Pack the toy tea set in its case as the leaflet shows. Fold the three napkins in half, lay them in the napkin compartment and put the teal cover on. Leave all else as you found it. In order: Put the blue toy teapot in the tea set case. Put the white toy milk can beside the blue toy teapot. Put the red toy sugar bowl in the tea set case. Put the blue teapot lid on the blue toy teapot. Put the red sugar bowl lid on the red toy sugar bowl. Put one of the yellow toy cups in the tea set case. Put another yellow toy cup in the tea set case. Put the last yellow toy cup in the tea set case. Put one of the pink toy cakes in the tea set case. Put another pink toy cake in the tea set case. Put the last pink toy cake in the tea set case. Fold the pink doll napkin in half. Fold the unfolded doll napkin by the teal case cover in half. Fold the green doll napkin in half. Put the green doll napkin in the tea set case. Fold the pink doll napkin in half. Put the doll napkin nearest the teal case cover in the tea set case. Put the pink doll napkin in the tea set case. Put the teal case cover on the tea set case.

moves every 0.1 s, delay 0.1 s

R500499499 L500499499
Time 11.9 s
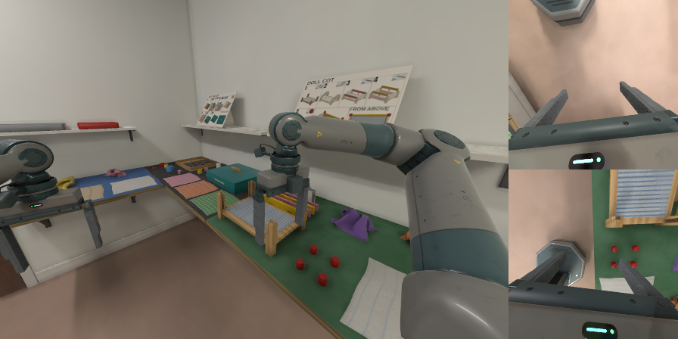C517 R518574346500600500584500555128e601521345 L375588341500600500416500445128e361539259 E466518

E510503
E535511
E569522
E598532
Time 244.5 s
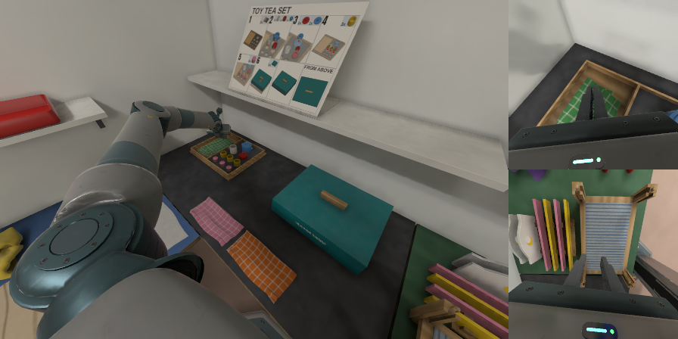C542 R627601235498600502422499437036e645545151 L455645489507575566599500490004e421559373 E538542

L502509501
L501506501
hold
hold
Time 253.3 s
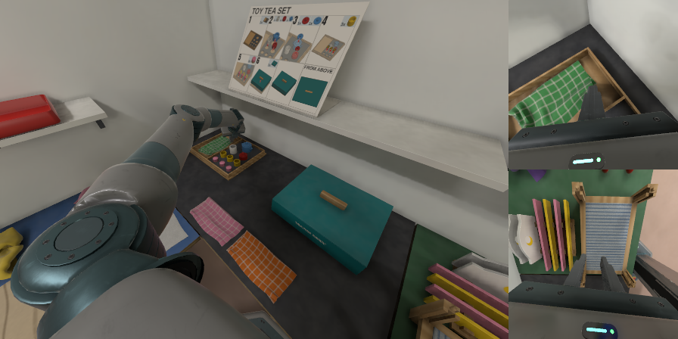C542 R627602235498600502422499437036e645545151 L465649487480582554594499535000e445564377 E538542

hold
hold
hold
L499495499
L499492499
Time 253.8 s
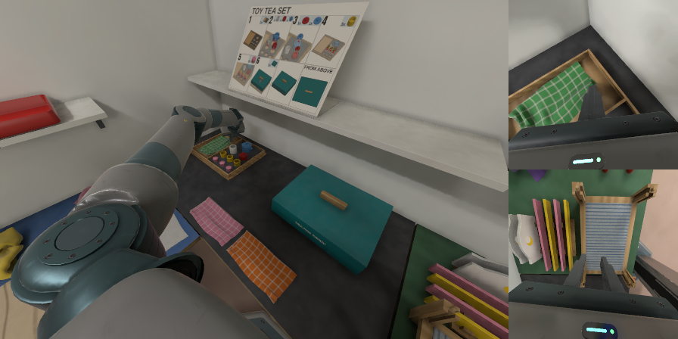C542 R627602235498600502422499437036e645545151 L464649487480582554594500535000e446564377 E538542

L497486496500501500500
L494483493500503500510
L486479485501506500509
L480480476501510500503
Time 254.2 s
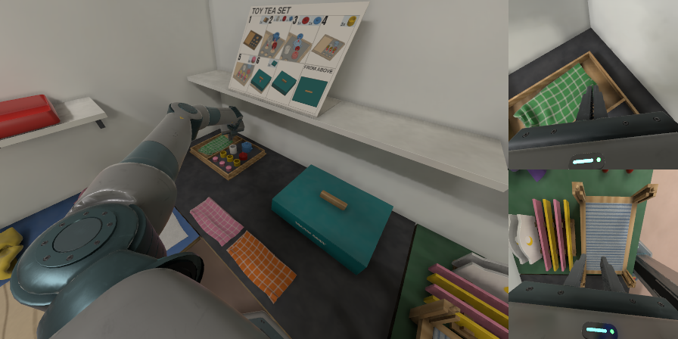C542 R627602235498600502422499437036e644545151 L463646487481582554594500534010e442561377 E538542

L474482470500513500500
L471486467499515500507
L470490466497517500500
L469493465496519499507
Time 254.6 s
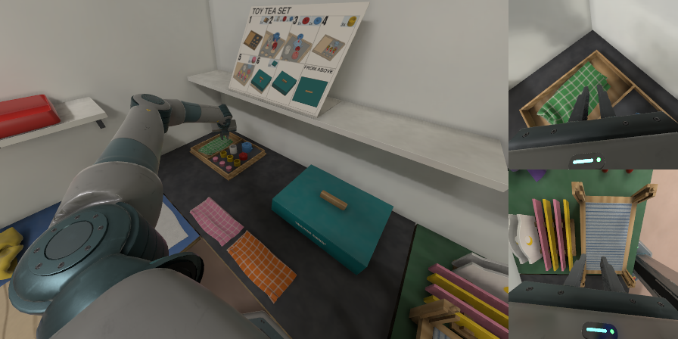C542 R627602235498600502422499437036e645545151 L455639478488581557598500520020e420554372 E538542

L469494464496520499500
L468495464496520499506
L470494466495520500500
L471495468494519501504
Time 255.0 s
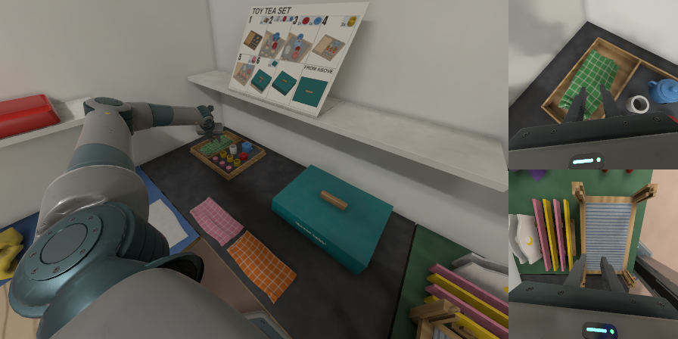C542 R627602235498600502422499437036e645545151 L444637465502584555600500496033e397553362 E538542

L474496471492519502500
L476497473491518502505
L477496474491518502500
L478496475491518502500
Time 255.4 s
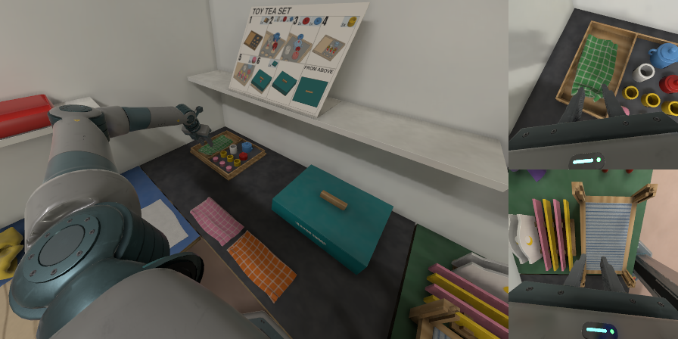C542 R627602235498600502422499437036e645545151 L434636455512588546596501473042e385554353 E538542

L481497479493515502500
L486497484495512501500
L491498490497507501500
L496498495498503500503
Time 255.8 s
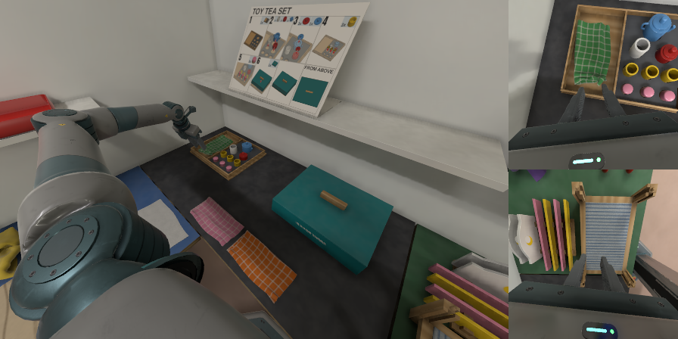C542 R628602235498600502422499437036e645545151 L426635447518592534589500454042e380555348 E538542

hold
L500499499500500500500
hold
hold
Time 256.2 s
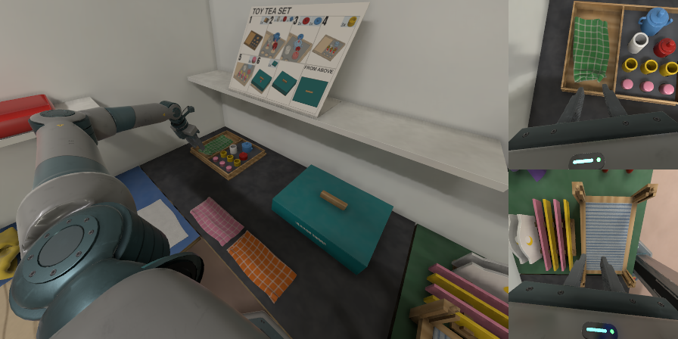C542 R628602235498600502422499437036e645545151 L426635447518593533588499452045e380554348 E538542

hold
L501499500499496500500
L502499502497492499503
L504499504496487499500
L505499505495483499500
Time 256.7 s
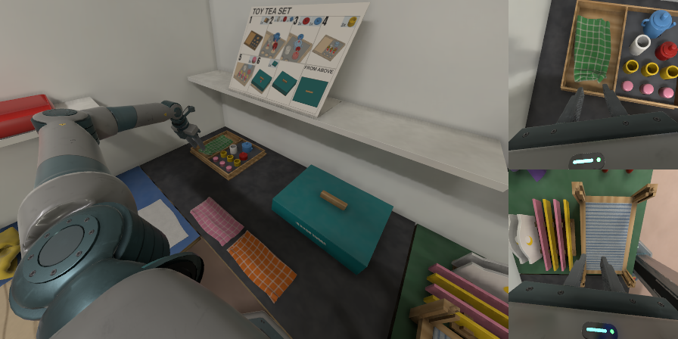C542 R628602235498600502422499437036e645545151 L426636447517593532591498458048e381554349 E538542

Re500501501 L505500506494481499500e518493516
L505500506494480499503
L505499507494479499500
L505499506495479500500
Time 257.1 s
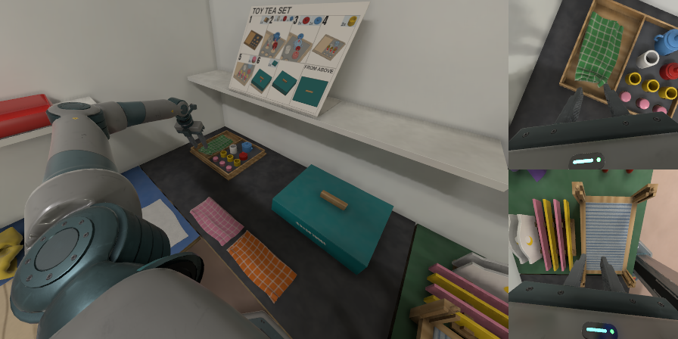C542 R628601235498600502422499437036e645545151 L428636450511595528598494480051e387552354 E538542

L505500506495479500500
L505500507496480500504
L506501507496480500500
L505501507496480500500
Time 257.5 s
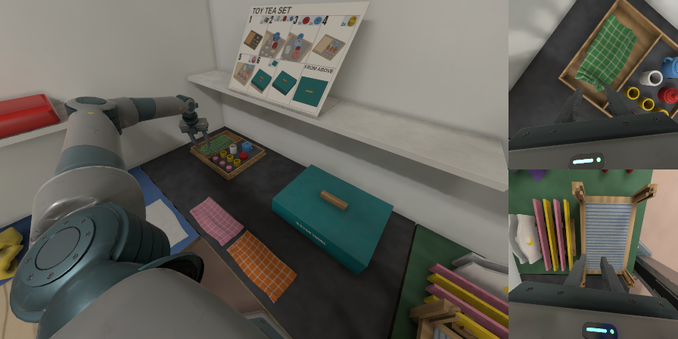C542 R627601235498600502422499437036e645545151 L430636453505597524600493507055e394551359 E538542

L505503507495479499500
L506505508495479499500
L507507509494480499500
L507507509494480499503
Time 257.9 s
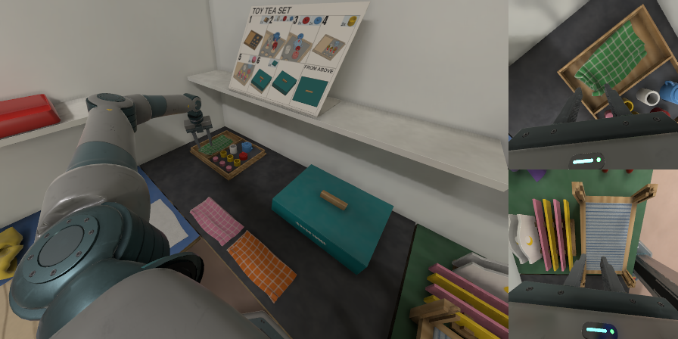C542 R627601235498600502422499437036e645545151 L432638456500598518594494533055e402551365 E538542

L506507509495480499500
L506507509495479500500
L506507510495479500500
L507507509495480501500
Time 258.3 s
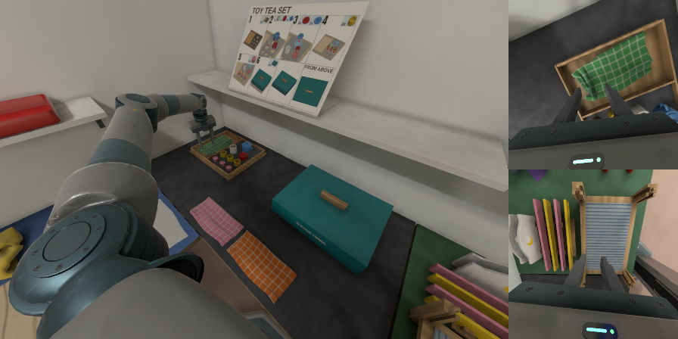C542 R627601235498600502422499437036e645545151 L434641459497599511583496556058e415553371 E538542

L506506507496484501500
L505504505498488501500
L502502502499493501500
hold
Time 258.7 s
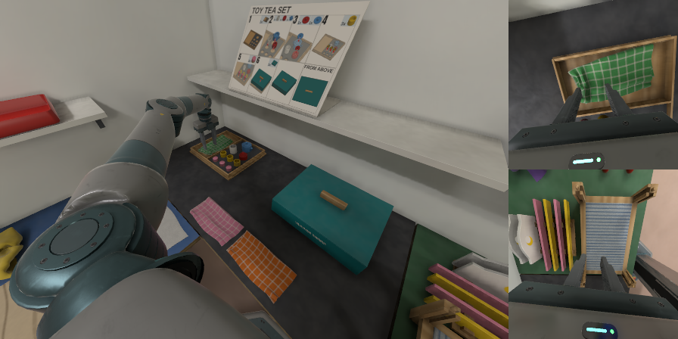C542 R627601235498600502422499437036e645545151 L436644462495600505570500571058e430558375 E538542

hold
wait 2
L500501499
L500504499
L500508499
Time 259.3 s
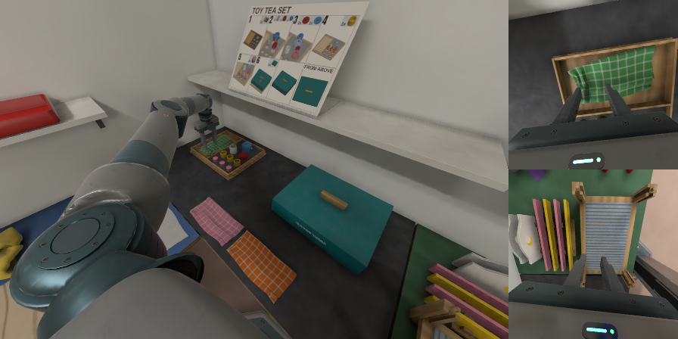C542 R627601235498600502422499437036e645545151 L436644462495600505569500572058e433560376 E538542

L500510499
L499511499
L500510499
L500508499
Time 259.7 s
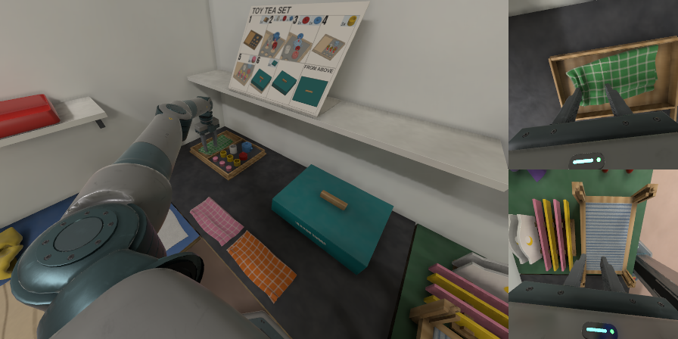C542 R627601235498600502422499437036e645545151 L436648463495600505569500572058e436563376 E538542

L500505498
L500503498
L499502498
hold
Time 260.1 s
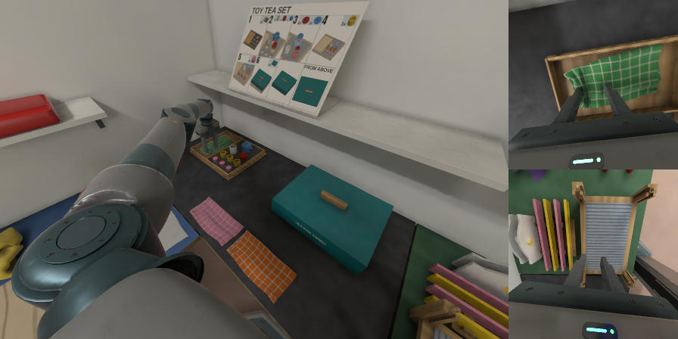C542 R627601235498600502422499437036e645545151 L436651463495600505569500572058e438565376 E538542

hold
hold
L499500497500500500505
L498500496500500500510
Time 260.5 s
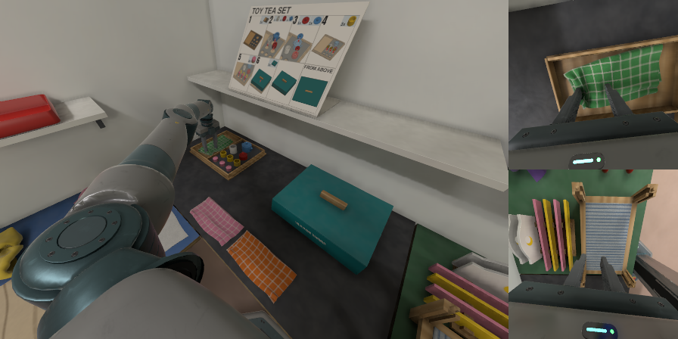C542 R627601235498600502422499437036e645545151 L436651463495600505569500572058e439566376 E538542

hold
L497500495500500500514
L497500495
L497500495500500500519
